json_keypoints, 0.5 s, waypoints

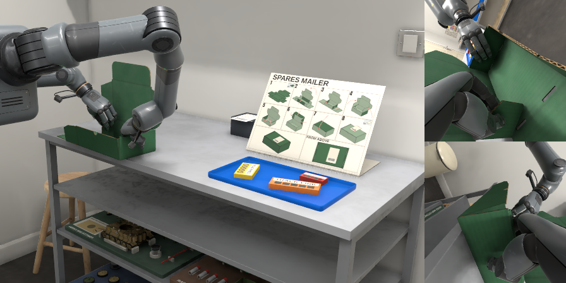R 506 -98 839, 61 20 -76, -8 98 20, 4, tips 16 37 122, 24 57 123, 6 58 123, -14 59 121. L 546 120 859, 44 -4 -90, 5 100 -2, 0, tips 18 -38 123, 24 -54 124, 6 -50 123, -13 -49 119. Base. Camera -569 -1278 1307, 75 60 -28, 63 -78 2
{"right": {"points": [432.1, -122.9, 930.6, 506.6, -110.1, 836.6, 504.7, -86.7, 841.3], "thumb": [16.1, 37.3, 121.8], "index": [24.4, 57.2, 123.4], "middle": [5.6, 58.4, 122.9], "ring": [-13.7, 59.1, 121.0]}, "left": {"points": [493.5, 125.2, 966.5, 546.9, 130.1, 858.7, 545.9, 110.1, 859.2], "thumb": [18.1, -37.6, 122.7], "index": [24.1, -54.1, 124.0], "middle": [5.6, -50.4, 123.2], "ring": [-12.8, -49.3, 119.0]}, "base": [0.0, 0.0, 0.000]}

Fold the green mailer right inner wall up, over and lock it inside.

{"right": {"points": [435.1, -120.3, 925.5, 509.3, -102.6, 832.3, 507.4, -83.2, 836.6], "thumb": [17.7, 48.5, 117.9], "index": [24.5, 51.8, 121.4], "middle": [5.6, 55.4, 121.5], "ring": [-13.7, 56.3, 120.0]}, "left": {"points": [493.7, 124.5, 963.2, 546.7, 136.4, 854.9, 544.9, 102.5, 855.6], "thumb": [17.5, -27.7, 122.7], "index": [24.8, -64.5, 123.8], "middle": [5.6, -63.2, 124.1], "ring": [-14.0, -61.4, 119.9]}}
